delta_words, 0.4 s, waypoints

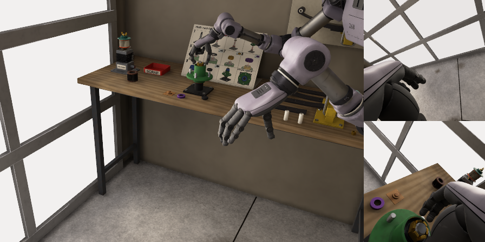R 111 490 1656, 0 100 0, -99 0 17, 45, tips 13 18 124, 23 78 125, 5 76 125, -11 40 64, -27 37 58. L 171 390 726, 0 100 0, 99 0 11, 96, tips 15 12 123, 26 -105 124, 5 -106 125, -16 -106 122, -40 -102 103. Base. Camera 644, 2 44 90, 100 -4 0

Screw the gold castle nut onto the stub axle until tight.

R near 1 ccw 24 close 3t501501500i500498500m500499500r500500501l500500501 L up 1 B500500501
